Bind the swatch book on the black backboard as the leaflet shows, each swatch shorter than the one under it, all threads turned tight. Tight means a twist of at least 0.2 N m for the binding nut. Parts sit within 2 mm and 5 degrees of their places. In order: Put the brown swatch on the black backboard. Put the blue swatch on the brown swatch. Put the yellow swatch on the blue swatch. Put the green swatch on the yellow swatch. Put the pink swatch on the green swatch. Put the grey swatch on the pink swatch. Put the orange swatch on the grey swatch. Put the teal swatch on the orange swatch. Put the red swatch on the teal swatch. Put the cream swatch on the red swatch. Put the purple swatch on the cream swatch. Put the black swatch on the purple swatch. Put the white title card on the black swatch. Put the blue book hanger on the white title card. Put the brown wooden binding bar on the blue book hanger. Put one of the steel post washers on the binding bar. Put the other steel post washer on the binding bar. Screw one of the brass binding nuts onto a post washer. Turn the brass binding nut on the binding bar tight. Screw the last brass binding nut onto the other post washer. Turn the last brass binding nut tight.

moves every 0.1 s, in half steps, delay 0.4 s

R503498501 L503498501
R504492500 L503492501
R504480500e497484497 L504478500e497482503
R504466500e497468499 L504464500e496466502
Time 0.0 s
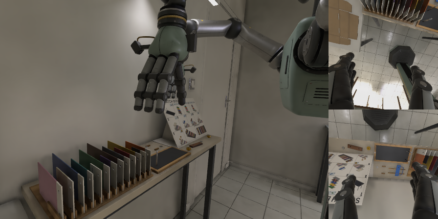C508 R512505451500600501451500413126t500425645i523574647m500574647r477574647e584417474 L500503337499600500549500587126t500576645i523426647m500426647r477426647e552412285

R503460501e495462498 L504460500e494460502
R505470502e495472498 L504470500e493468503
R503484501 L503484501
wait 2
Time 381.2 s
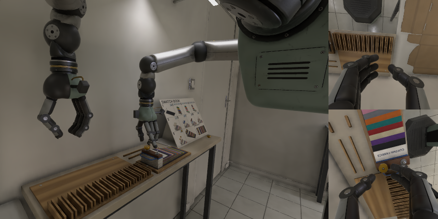C508 R480554420501600500566500425034t500473645i523525646m500525646r477597634e539452452 L435527353501600500438501422021t500520644i523481647m500481647r477482646e451432285

Rt500460499i500558486m500537499r500502498
Rt500467496i500540484m500529496
Rt500482496i500520489
Rt500491497i500511491
Ri500510492m500503499
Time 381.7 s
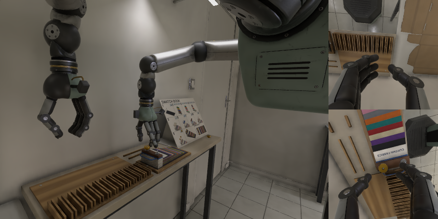C508 R480554420501600500566500425070t500457649i523556650m500545651r477600631e539452452 L435527353501600500438501422021t500520644i523481647m500481647r477482646e451432285

R507498503t500499499m500499500
R521498510501504502500t500504499m500495500
R541498521501508502500t500508499m500492499
R564498534500514500500t500510499m500490499
R582498546500518500500t500510499m500490499
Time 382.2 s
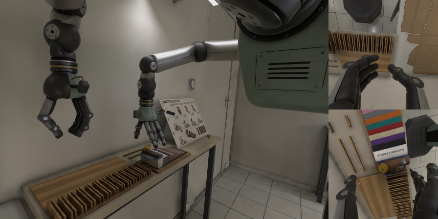C508 R480554420501600500566500425126t500426646i523598632m500573647r477600632e539452452 L435527353501600500438501422021t500520644i523481647m500481647r477482646e451432285

R587498557500518500500t500509500m500490500
R586498563499520498500t500507500m500489500e579496560
R582498565499520498500t500506500m500489500e577492550
R578498566500520500500t500506499m500488500
R576498567500520500500t500507499m500488500
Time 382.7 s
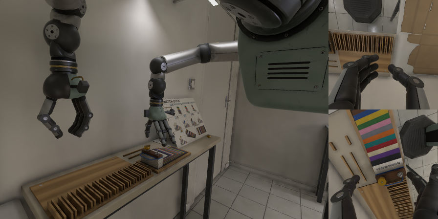C508 R492553427500600501558501419108t500436645i523603629m500561646r477600632e549452463 L435527353501600500438501422021t500520644i523481647m500481647r477482646e451432285

R580500569500520500500t500508499m500488500
R578500570500520500500t500508500m500488500
R580500569500520500500t500509500m500488500
R578498566499520498500t500509500m500488500e586498517
R577498568501520497500t500509500m500495500e585496512
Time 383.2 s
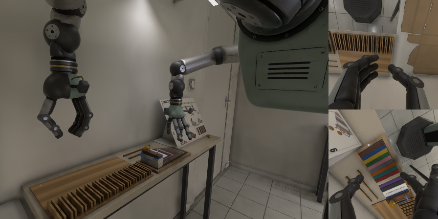C508 R514553445500600500542500409082t500445645i523603629m500545646r477600632e573451477 L435527353501600500438501422021t500520644i523481647m500481647r477482646e451432285

R572498572502520499500t500509500m500495500e581500506
R570500576500520500500t500510500m500496500e580504501
R565498579500520500500t500511500e579504500
R562498581500520500500t500512500m500498500e564502495
R560500582502520499500t500505499i500499501m500491498r500502498
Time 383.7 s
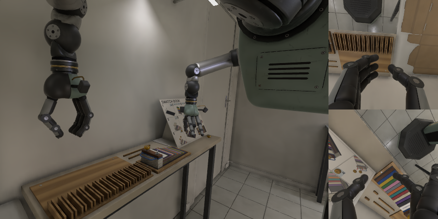C508 R536553464500600500524500403055t500456645i523603629m500529647r477600632e599451483 L435527353501600500438501422021t500520644i523481647m500481647r477482646e451432285

R560500582502522499500t500501500i500500501m500499500r500503497
R562498581502522499500t500501500m500501500
R562498581503520501500t500502500m500499500r500503497
R560498582501520502500t500511498i500497502m500486496r500501499
R557500577500520500500t500501500i500501499m500502500r500503497
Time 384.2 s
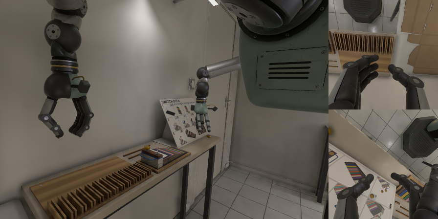C508 R553554485500600500505500400037t500470645i523603629m500524646r477600632e620452483 L435527353501600500438500422021t500520644i523481647m500481647r477482646e451432285

R547508567502516499500t500501500m500503501
R536520558502514499500t500498501i500503498m500509502
R524530546502510499500i500504497m500505501
R518536538502508499500i500502498e478506507
R516538535501508502500e477506506
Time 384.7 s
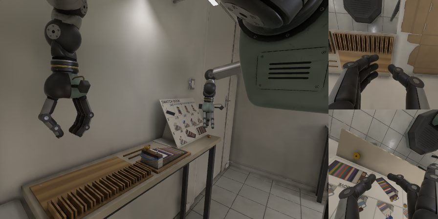C508 R570554508500600499485499401024t500475644i523599632m500516644r477598633e632455480 L435527353501600500438500422021t500520644i523481647m500481647r477482646e451432285

R517538537501508502500
R517538537502508499500i500502498
R515536533502508499500
R512528525501506502500
R508520516501504502500
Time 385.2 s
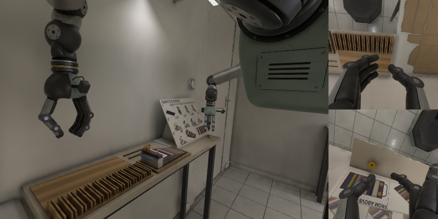C508 R577562521500600500475500403035t500473645i523601630m500525646r477599633e629457481 L435527353501600500438500422021t500520644i523481647m500481647r477482646e451432285

R504508507
R503500501
hold
hold
hold
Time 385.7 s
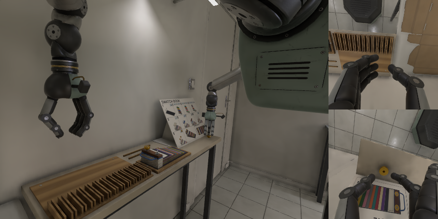C508 R581571530500600500469500405035t500473645i523601631m500525646r477599633e624461482 L435527353501600500438500422021t500520644i523481647m500481647r477482646e451432285

hold
R499498496
R498496494
hold
hold
hold
